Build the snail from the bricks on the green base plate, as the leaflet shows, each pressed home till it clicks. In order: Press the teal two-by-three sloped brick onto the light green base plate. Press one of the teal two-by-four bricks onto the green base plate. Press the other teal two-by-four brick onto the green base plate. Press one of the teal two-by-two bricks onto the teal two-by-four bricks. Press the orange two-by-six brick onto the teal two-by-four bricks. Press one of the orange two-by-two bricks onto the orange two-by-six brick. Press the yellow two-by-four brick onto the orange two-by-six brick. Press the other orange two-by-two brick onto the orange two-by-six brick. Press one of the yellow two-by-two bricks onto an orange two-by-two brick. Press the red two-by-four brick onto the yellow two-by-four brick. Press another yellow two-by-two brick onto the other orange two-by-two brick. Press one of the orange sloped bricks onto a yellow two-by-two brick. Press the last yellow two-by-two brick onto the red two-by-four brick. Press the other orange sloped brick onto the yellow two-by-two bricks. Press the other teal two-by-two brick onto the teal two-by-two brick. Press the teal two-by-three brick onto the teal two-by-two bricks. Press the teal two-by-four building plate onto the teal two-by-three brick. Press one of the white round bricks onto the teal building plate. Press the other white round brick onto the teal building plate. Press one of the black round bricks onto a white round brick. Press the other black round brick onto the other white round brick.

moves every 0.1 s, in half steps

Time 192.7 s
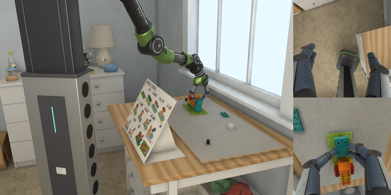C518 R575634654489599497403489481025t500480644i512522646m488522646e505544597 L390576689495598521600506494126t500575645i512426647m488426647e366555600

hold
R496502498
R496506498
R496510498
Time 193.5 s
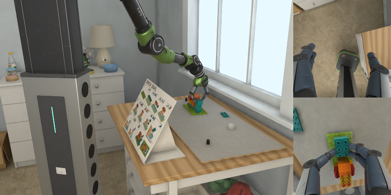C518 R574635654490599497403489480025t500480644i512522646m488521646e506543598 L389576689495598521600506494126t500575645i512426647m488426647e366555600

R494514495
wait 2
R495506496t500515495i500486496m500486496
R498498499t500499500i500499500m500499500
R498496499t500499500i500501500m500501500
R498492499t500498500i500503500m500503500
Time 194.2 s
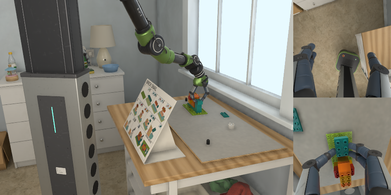C518 R574635654489599497403489480029t500477644i512523646m488523646e505544598 L389576689495598521600506494126t500575645i512426647m488426647e366555600

R498470499t500497500i500503500m500503500
R499448497i500503500m500503500
R499448497i500502500
R497464497t500498500i500502500m500502500
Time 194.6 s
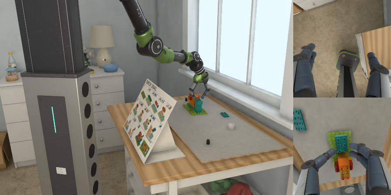C518 R575629654489599497403489481035t500474644i512526646m488526646e503545596 L390576689495598521600506494126t500575645i512426647m488426647e366555600

Rt500497501m500502500
Rt500497501i500502500
hold
hold
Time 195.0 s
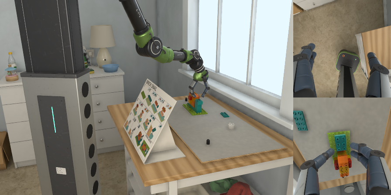C518 R574628654489599497403489481039t500472645i512528646m488528646e503545595 L389576689495598521600506494126t500575645i512426647m488426647e366555600

hold
Rt500499500
Rt500497501i500502501m500503501
Rt500486504i500513504m500514504
Rt500472504i500529504m500525503
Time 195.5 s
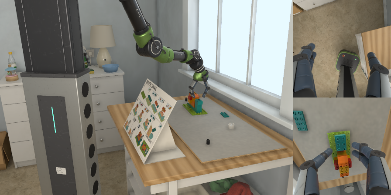C518 R574628654489599497403489481057t500462648i512536649m488537649e503545595 L389576689495598521600506494126t500575645i512426647m488426647e366555600

Rt500464501i500534501m500537500
Rt500468497i500531497m500533497
Ri500520496
Rt500491497i500510497
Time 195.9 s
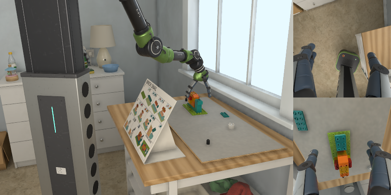C518 R574628654489599497403489481126t500426647i512572648m488573647e503545595 L390576689495598521600506494126t500575645i512426647m488426647e366555600

hold
hold
R512492492501502498500t500508500i500492500m500492500
R531482486t500512500i500488500m500488500
R563466474502504495500t500511499i500489499m500490499
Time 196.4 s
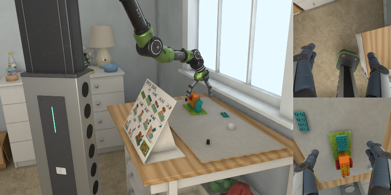C518 R576627653490599497402489481116t500432646i512566647m488566648e504545595 L389576689495598521600506494126t500575645i512426647m488426647e366555600

R590454462503506493500t500510499i500490499m500491499
R611446454502510490500t500511500i500489500m500490500
R623446448501510489500t500512500i500488500m500489500
R619452451501510489500t500512500i500488500m500489500
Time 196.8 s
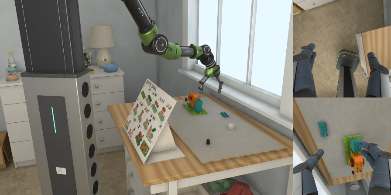C518 R593619647494600499401494485090t500446646i512552647m488553647e511542595 L389576689495598521600506494126t500575645i512426647m488426647e366555600

R606460456501508489500t500512496i500488495m500489498
R579470466502506492500t500512491i500488490m500489493
R553478476t500514485i500487485m500488487
R526486486t500512488i500489489m500488486
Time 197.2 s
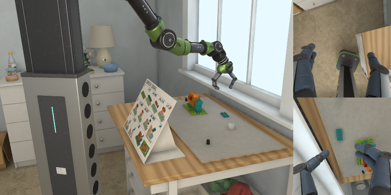C518 R609614641498600500401498489057t500463637i512535637m488538640e520537595 L390576689495598521600506494126t500575645i512426647m488426647e366555600

R510492492501502498500t500511493i500490494m500489491
Rt500508497i500495498m500490496
Rt500506497i500495498m500495498
Rt500503500i500497500m500497500
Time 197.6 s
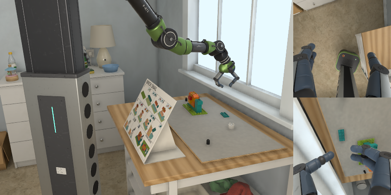C518 R611613640499600500401499490035t500474629i512526630m488526631e521536595 L390576689495598521600506494126t500575645i512426647m488426647e366555600

Rt500506498i500495499m500496499
R496500498t500500501i500499501m500498500 L498502499
R496510498e501512503 L496512498e501514503
R496526498e501528503 L496528498e501530503
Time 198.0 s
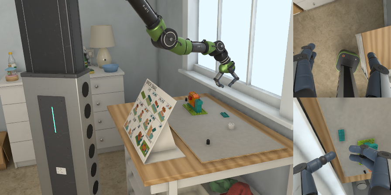C518 R611613640499600500400499490029t500477629i512523630m488523630e521537595 L390576689495598521600506494126t500575645i512426647m488426647e366555600

R498544499e503542503 L496546498e499546502
R497556501e505548504 L498560499e501552498
R498560499e505550504 L498562499e501554498
R498558499e503550503 L498562499e501554498
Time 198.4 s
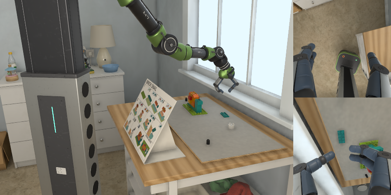C518 R610621640499600500400499490031t500475629i512524631m488523630e522544596 L390584689495598521600506494126t500575645i512426647m488426647e366563600

R498554499e503550503 L496556498e500554500
R498550499e501552503 L496552498e499554502
R496550498e501552503 L496552498e499554502
R496548498e501552503 L498550499e501554503
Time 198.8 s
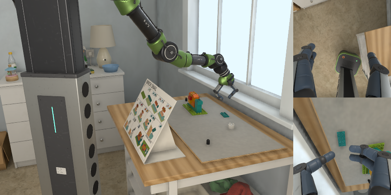C518 R611632640499600500401499490031t500475629i512524631m488523630e522553596 L389595689495598521600506494126t500575645i512426647m488426647e366572600

R496548498e501552503 L498550499e501552503
R498548499e501552503 L498550499e501552503
R498548499e501552503 L498548499e501554503
R498540499e497554501 L497542497e501554507
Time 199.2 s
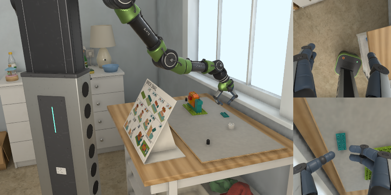C518 R610641640499600500401499490031t500475629i512524631m488523630e522562596 L390603689495598521600506494126t500575645i512426647m488426647e366581600

R498528499e498544499 L497530497e501542507
hold
L498504499
R497498497
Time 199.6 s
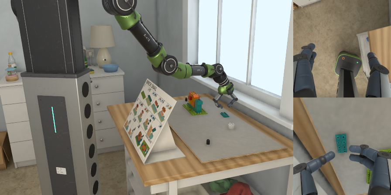C518 R610644640499600500401499490031t500475629i512524631m488523630e521568595 L390607689495598521600506494126t500575645i512426647m488426647e366586600

hold
hold
hold
R496522498
R495544498
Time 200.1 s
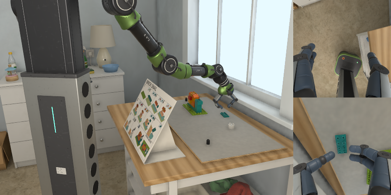C518 R610646640499600500400499490031t500475629i512524631m488523630e521568595 L390607689495598521600506494126t500575645i512426647m488426647e366586600

R495554498
R496546498
R498532499
R498518499t500504500i500495500m500496500
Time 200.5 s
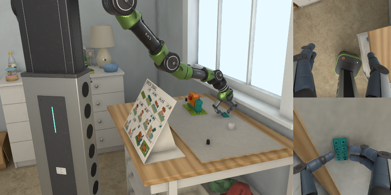C518 R610654640499600500401499490031t500475629i512524631m488523630e524565597 L390607689495598521600506494126t500575645i512426647m488426647e366586600

Rt500512500i500488500m500489500
R497502497t500506497i500496498m500496499 L496500498
Rt500502500i500497499m500498500
Rt500501500i500499500m500499500
R498498499t500510495i500492497m500492497
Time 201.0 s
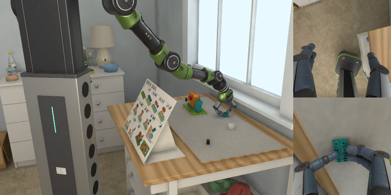C518 R610655640499600500401499490015t500483629i512516630m488516630e525564598 L390607689495598521600506494126t500575645i512426647m488426647e366586600

Rt500502501i500498501m500497501
Rt500503499i500497499m500498499
Rt500511493i500491496m500492496
Rt500518487i500486492m500486492
Rt500518486i500485491
Rt500518487m500485492
Rt500515490i500487493m500488493
Rt500513492i500489494m500490494
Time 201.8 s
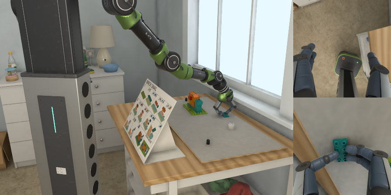C518 R610655640499600500401499490014t500484629i512516631m488516630e525564598 L390607689495598521600506494126t500575645i512426647m488426647e366586600

Rm500490495
R496494498i500489495 L498494499
R496480498e501480503 L498482499e499482502
R498462499e503460503 L498464499e500464500
R498444499e501446503 L496448498e499448502
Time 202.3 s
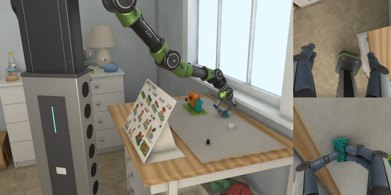C518 R610651640499600500401499490014t500484629i512516631m488516631e525562598 L390603690495598521600506494126t500575645i512426647m488426647e366584601

R497440497e499444502 L497442497e501446503
R497444497e501444503 L497446497e500446500
R496458498e505450504 L498458499e500456500
R498476499 L498478499
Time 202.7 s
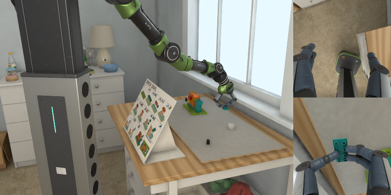C518 R610643640499600500400499490014t500484629i512516631m488516631e525553598 L390595689495598521600506494126t500575645i512426647m488426647e366575600

hold
hold
hold
hold
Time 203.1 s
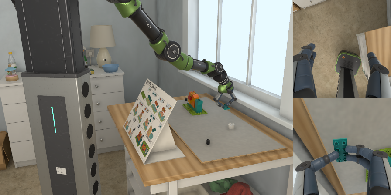C518 R610643640499600500401499490014t500484629i512516631m488516631e525552598 L390595689495598521600506494126t500575645i512426647m488426647e366574600

R494492499498518499500
R486486502498538499500
R473478505500574500500t500512493
R463470505500604500500
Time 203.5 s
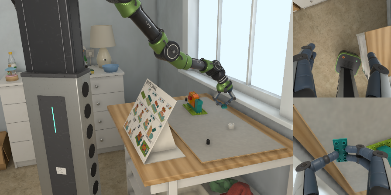C518 R608641641499600500400499509014t500484629i512516631m488516631e524552599 L390594689495598521600506494126t500575645i512426647m488426647e366574600

R451466502500626500500t500513492i500489494m500489494
R445462499498636499500t500515491i500487493m500488493
R440462497498640499500t500516489i500486492m500487492
R440462497498640499500t500517489m500486492
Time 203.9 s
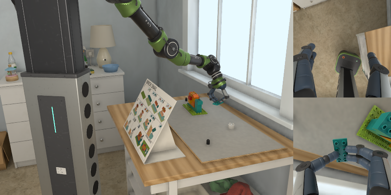C518 R599635641500600502441498581014t500484629i512516631m488516630e524549605 L390595689495598521600506494126t500575645i512426647m488426647e366574600

R445462501500640500500
R453462507502640501500
R464464516506640501500
R472468522510638498500
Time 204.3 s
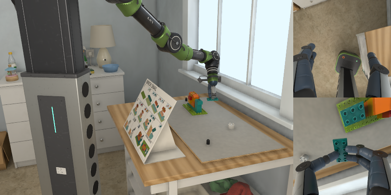C518 R592630643503600504517496598014t500484629i512516631m488516630e528543609 L390595689495598521600506494126t500575645i512426647m488426647e366574600

R478476525512638497500
R476482524513638500500
R475486521514640502500
R473488521513640506500
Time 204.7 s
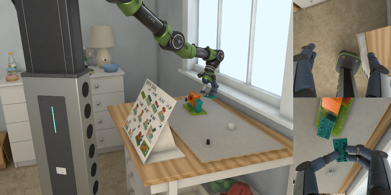C518 R589627648510599506582489556014t500484629i512516631m488516630e531541608 L390595689495598521600506494126t500575645i512426647m488426647e366574600

R475490521511640509500
R474488523508640510500
R468488521507640514500
R460490515504640515500
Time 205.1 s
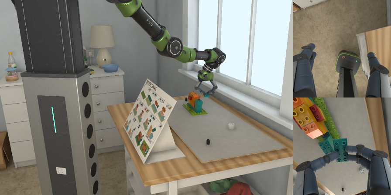C518 R585626651508600501597492478014t500484629i512516631m488516630e528547602 L390595689495598521600506494126t500575645i512426647m488426647e366574600

R451498511504640515500
R448508509503638512500
R450516508505632509500
R456518509505620504500
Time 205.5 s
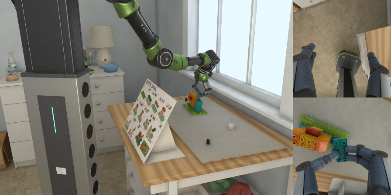C518 R577628653501600498554498416014t500484629i512516631m488516630e515559594 L390594689495598521600506494126t500575645i512426647m488426647e366574600

R468516507504594502500
R478512505502566501500
R489512504503536499500
R495512502t500513492i500488494m500489494
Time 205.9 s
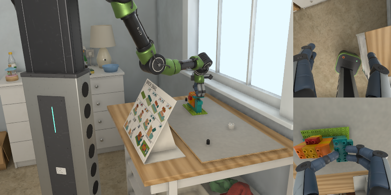C518 R574630654500600499520499402014t500484629i512516631m488516630e506565589 L389595689495598521600506494126t500575645i512426647m488426647e366574600

R496510498501506498500t500512493i500489494m500490494
hold
Rm500490495
hold
hold
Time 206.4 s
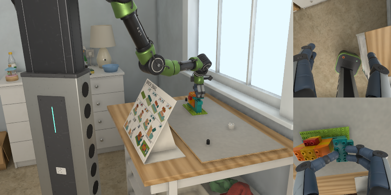C518 R574631654501600499518499402014t500484629i512515630m488516630e505565589 L390595689495598521600506494126t500575645i512426647m488426647e366574600

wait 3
R501502498502498501500
R502506496504498500500
R502508495
R500506496504500502500
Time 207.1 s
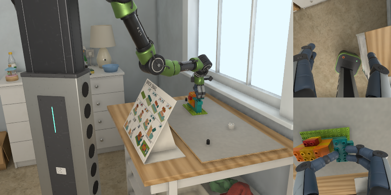C518 R574632653501600501519501402014t500484629i512515630m488516630e506565588 L390595689495598521600506494126t500575645i512426647m488426647e366574600

R499504497502500501500
R498502499
hold
R496502498
R496506498
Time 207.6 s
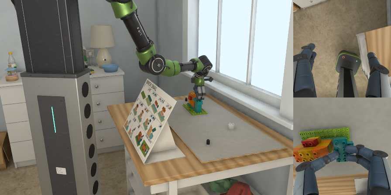C518 R574633653500600502519501402014t500484629i512515630m488516630e506565588 L389595689495598521600506494126t500575645i512426647m488426647e366574600

R496510498t500513492
R495516496t500515491i500488494m500488494
R494520495t500517489i500486493m500487493
R494520495t500518488i500486492m500486492
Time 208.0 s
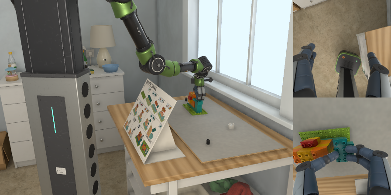C518 R574634653501600502519502402014t500484629i512516630m488516630e506565588 L389595689495598521600506494126t500575645i512426647m488426647e366574600

Rm500486493
Ri500485492
hold
Rt500518488
hold
R495510496t500510495i500492497m500492497
R496502498t500500501i500499500m500499500
R498498499t500498500i500501500m500501500
R498496499t500497500i500503500m500503500
